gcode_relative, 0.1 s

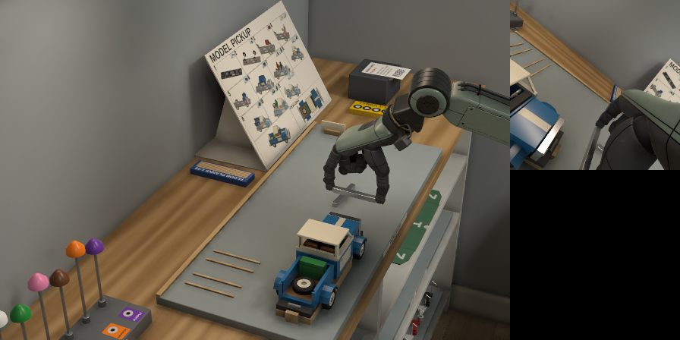R 461 149 105, 1 -3 -100, 99 13 1, 58, tips 20 5 149, 20 110 150, 8 54 76, -13 52 67. Camera -189 1365 937, 51 -70 -50, -81 -59 -2

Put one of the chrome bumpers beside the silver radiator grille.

G91 G1 X-3.6 Y12.4 Z-2.1 A0.1 B0.2 C0.8 S42.9
